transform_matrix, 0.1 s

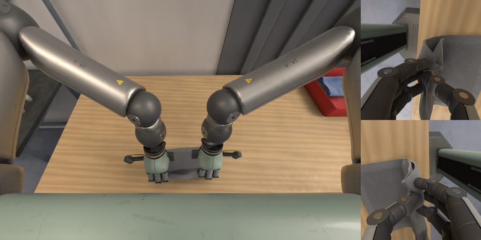R 257 -93 950, -22 0 -98, -97 -4 22, 3, tips 0 -10 145, 23 0 145, 0 10 147, -23 -2 146. L 244 73 954, -24 -1 -97, 97 3 -24, 2, tips 0 10 145, 23 3 144, 0 -10 148, -23 -2 145. Base. Head 0 57. Camera 124 0 1508, 54 0 -84, 0 -100 0
right matrix: 0.036 -0.974 -0.222 0.257 -0.999 -0.037 -0.001 -0.093 -0.007 0.222 -0.975 0.950; gripper: 0.003; thumb: 0.000 -0.010 0.145; index: 0.023 0.000 0.145; middle: 0.000 0.010 0.147; ring: -0.023 -0.002 0.146
left matrix: -0.027 0.970 -0.241 0.244 1.000 0.026 -0.007 0.073 -0.001 -0.241 -0.971 0.954; gripper: 0.002; thumb: 0.000 0.010 0.145; index: 0.023 0.003 0.144; middle: 0.000 -0.010 0.148; ring: -0.023 -0.002 0.145
base: 0.000 0.000 0.000
head: 0.000 1.000

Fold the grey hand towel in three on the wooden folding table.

right matrix: 0.057 -0.968 -0.245 0.255 -0.998 -0.058 -0.006 -0.093 -0.009 0.245 -0.970 0.949; gripper: 0.000; thumb: 0.000 0.000 0.140; index: 0.023 -0.001 0.144; middle: 0.000 0.003 0.145; ring: -0.023 -0.006 0.144
left matrix: -0.054 0.959 -0.277 0.234 0.999 0.051 -0.019 0.072 -0.004 -0.277 -0.961 0.955; gripper: 0.000; thumb: 0.000 0.000 0.140; index: 0.023 0.003 0.145; middle: 0.000 -0.001 0.144; ring: -0.023 0.001 0.144
